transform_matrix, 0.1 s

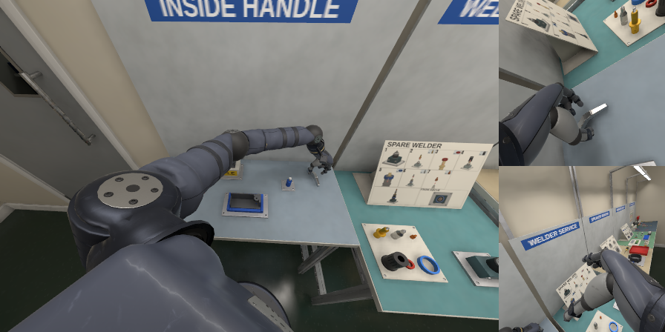R 489 -191 588, 56 59 -59, 82 -51 26, 96, tips 15 -12 123, 21 106 124, 4 106 125, -13 107 122, -28 104 102. L 675 165 51, -10 9 -99, -73 66 14, 30, tips 15 -16 125, 15 -78 126, 6 -43 75, -10 -40 66, -21 -39 59. Base. Head 44 49. Camera 107 54 650, 48 46 -75, 69 -73 0
right matrix: 0.147 0.818 0.556 0.489 0.627 -0.512 0.588 -0.191 0.765 0.262 -0.588 0.588; gripper: 0.096; thumb: 0.015 -0.012 0.123; index: 0.021 0.106 0.124; middle: 0.004 0.106 0.125; ring: -0.013 0.107 0.122; little: -0.028 0.104 0.102
left matrix: -0.671 -0.734 -0.105 0.675 -0.742 0.664 0.093 0.165 0.001 0.140 -0.990 0.051; gripper: 0.030; thumb: 0.015 -0.016 0.125; index: 0.015 -0.078 0.126; middle: 0.006 -0.043 0.075; ring: -0.010 -0.040 0.066; little: -0.021 -0.039 0.059
base: 0.000 0.000 0.000
head: 0.760 0.849

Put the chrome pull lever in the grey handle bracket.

right matrix: 0.147 0.818 0.556 0.489 0.627 -0.512 0.588 -0.191 0.765 0.262 -0.588 0.589
left matrix: -0.670 -0.735 -0.105 0.678 -0.742 0.663 0.093 0.165 0.001 0.140 -0.990 0.046; gripper: 0.026; thumb: 0.015 -0.020 0.125; index: 0.015 -0.073 0.126
head: 0.758 0.849
